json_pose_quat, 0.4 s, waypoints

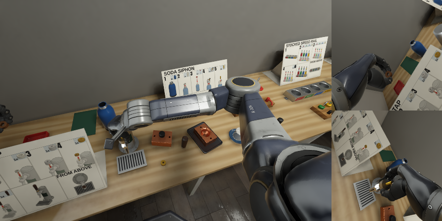R 449 54 213, -1 0 -100, 76 65 -1, 27, tips 15 26 124, 24 68 125, 6 68 125, -10 41 57, -22 41 52. L 493 364 377, 32 12 -94, -89 39 -25, 14, tips 15 -30 124, 24 -60 125, 7 -60 125, -10 -43 56, -22 -42 51. Base. Head -17 49. Camera 108 -21 727, 63 -20 -75, -30 -95 0
{"right": {"position": [0.449, 0.054, 0.213], "rotation": [0.002, -0.419, -0.908, 0.004], "gripper": 0.027, "thumb": [0.015, 0.026, 0.124], "index": [0.024, 0.068, 0.125], "middle": [0.006, 0.068, 0.125], "ring": [-0.010, 0.041, 0.057], "little": [-0.022, 0.041, 0.052]}, "left": {"position": [0.493, 0.364, 0.377], "rotation": [0.169, -0.550, 0.817, -0.039], "gripper": 0.014, "thumb": [0.015, -0.030, 0.124], "index": [0.024, -0.060, 0.125], "middle": [0.007, -0.060, 0.125], "ring": [-0.010, -0.043, 0.056], "little": [-0.022, -0.042, 0.051]}, "base": [0.000, 0.000, 0.000], "head": [-0.302, 0.849]}

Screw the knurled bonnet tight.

{"right": {"position": [0.450, 0.053, 0.213], "rotation": [-0.002, -0.753, -0.658, 0.001], "gripper": 0.013, "thumb": [0.017, 0.043, 0.119], "index": [0.023, 0.058, 0.122], "middle": [0.006, 0.059, 0.122], "ring": [-0.010, 0.043, 0.056], "little": [-0.021, 0.042, 0.051]}, "left": {"position": [0.493, 0.363, 0.378], "rotation": [0.168, -0.548, 0.819, -0.040], "gripper": 0.000, "thumb": [0.018, -0.041, 0.121], "index": [0.023, -0.054, 0.123], "middle": [0.006, -0.055, 0.123], "ring": [-0.010, -0.042, 0.056], "little": [-0.021, -0.041, 0.052]}, "base": [0.000, 0.000, -0.001], "head": [-0.299, 0.848]}
